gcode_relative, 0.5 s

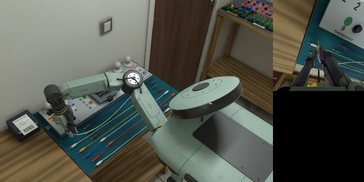R 645 239 944, -23 -11 -97, 42 -91 0, 11. Base. Camera -166 676 2112, 48 -52 -70, -70 -71 5

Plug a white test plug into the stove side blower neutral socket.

G91 G1 X4.6 Y5.6 Z-17.3 A-2.0 B4.4 C-21.7 S9.1
